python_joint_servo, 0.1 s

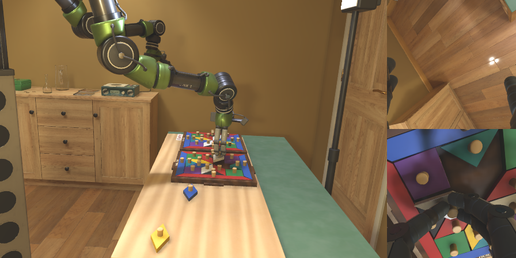R joints 23 8 73 31 -62 117, 511 -360 63, -9 -4 -100, -86 -50 10, 2, tips 0 -11 145, 12 4 145, -12 12 146. L joints 0 37 61 0 -110 0, 727 221 256, 48 0 -88, -88 0 -48, 126, tips 0 75 145, 12 -74 147, -12 -74 147. Torso joints 831. Base. Camera -350 -1049 427, 70 67 -25, 70 -71 4
right.servo_j([0.403, 0.136, 1.271, 0.542, -1.085, 2.039])
right.gripper.move(0.002)
right.move_thumb(0.000, -0.011, 0.145)
right.move_index(0.012, 0.004, 0.145)
right.move_middle(-0.012, 0.012, 0.146)
left.servo_j([0.000, 0.642, 1.073, 0.000, -1.913, 0.000])
left.gripper.move(0.126)
left.move_thumb(0.000, 0.075, 0.145)
left.move_index(0.012, -0.074, 0.147)
left.move_middle(-0.012, -0.074, 0.147)
torso.move(0.831)
base.move(0.000, 0.000, 0.000)

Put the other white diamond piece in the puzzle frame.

right.servo_j([0.407, 0.141, 1.255, 0.551, -1.077, 2.028])
right.gripper.move(0.000)
right.move_thumb(0.000, -0.008, 0.143)
right.move_middle(-0.012, 0.006, 0.144)
